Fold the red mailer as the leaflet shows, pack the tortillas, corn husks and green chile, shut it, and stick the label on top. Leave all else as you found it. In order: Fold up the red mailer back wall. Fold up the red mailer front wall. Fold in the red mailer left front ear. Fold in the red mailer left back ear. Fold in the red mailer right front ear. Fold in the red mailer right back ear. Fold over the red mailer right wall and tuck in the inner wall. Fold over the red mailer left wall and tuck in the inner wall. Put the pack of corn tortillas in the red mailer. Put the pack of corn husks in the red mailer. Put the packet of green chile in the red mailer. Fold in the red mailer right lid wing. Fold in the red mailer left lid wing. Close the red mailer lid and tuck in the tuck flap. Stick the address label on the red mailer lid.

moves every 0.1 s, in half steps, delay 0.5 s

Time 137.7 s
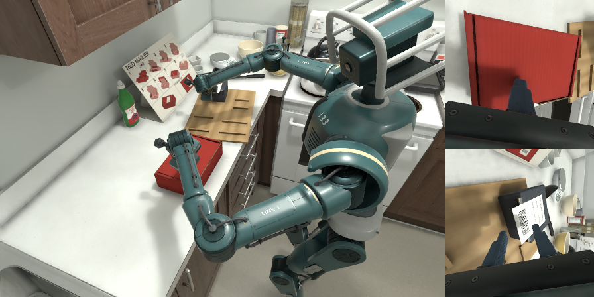C544 R483676534513562577510421561045e547620501 L464676415498590544556464575000e492635321

L486490497490534508500
R500498500 L484492496490534508500
R500488508 L482492498488536508500
R501482513 L480494498488536508500
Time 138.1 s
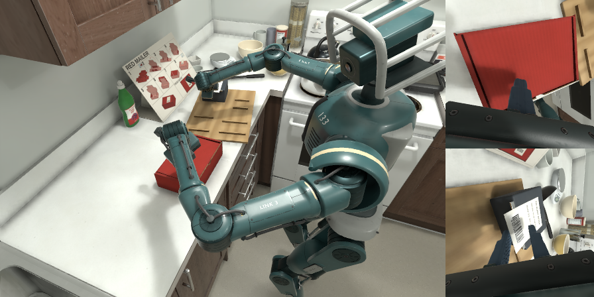C544 R484675539514562577510421561028e548620503 L463672415504593537576473560000e490632326

R503468523e507478506 L480494498490536508500e496480528
R506464530 L480494498490536508500
R505458524 L480492498490534508500
R503452515 L480492496488534508500
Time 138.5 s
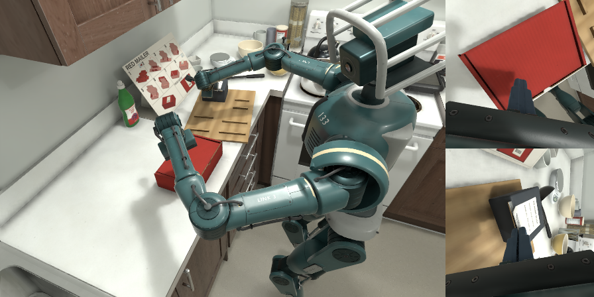C544 R484674538514561578510421561000e549619503 L461670414507596529590482539000e488630331

R501444506 L479492495488536508500
R497444493500496500500 L478492497490536508500
R493454457500484500500 L478492497490536508500
R489470420502472500500e517466508 L478492497490536508500
